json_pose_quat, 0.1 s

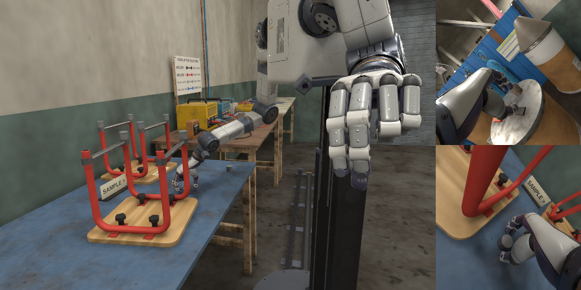R 436 -227 745, 0 0 -100, 100 -9 0, 46, tips 15 16 125, 24 77 125, 6 78 125, -10 41 66, -22 39 59. L 287 603 1104, 28 49 -82, -61 -57 -55, 40, tips 15 -19 124, 23 -74 126, 6 -75 125, -10 -40 66, -21 -39 60. Base. Camera 462 830 1201, -15 -96 -25, -98 17 -4
{"right": {"position": [0.436, -0.227, 0.745], "rotation": [0.003, -0.737, -0.676, 0.000], "gripper": 0.046, "thumb": [0.015, 0.016, 0.125], "index": [0.024, 0.077, 0.125], "middle": [0.006, 0.078, 0.125], "ring": [-0.010, 0.041, 0.066], "little": [-0.022, 0.039, 0.059]}, "left": {"position": [0.287, 0.603, 1.104], "rotation": [0.294, -0.884, 0.360, -0.038], "gripper": 0.040, "thumb": [0.015, -0.019, 0.124], "index": [0.023, -0.074, 0.126], "middle": [0.006, -0.075, 0.125], "ring": [-0.010, -0.040, 0.066], "little": [-0.021, -0.039, 0.060]}, "base": [0.000, 0.000, 0.000]}

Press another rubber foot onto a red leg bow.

{"right": {"position": [0.436, -0.227, 0.743], "gripper": 0.047, "little": [-0.021, 0.039, 0.059]}, "left": {"gripper": 0.041, "ring": [-0.010, -0.040, 0.065]}}
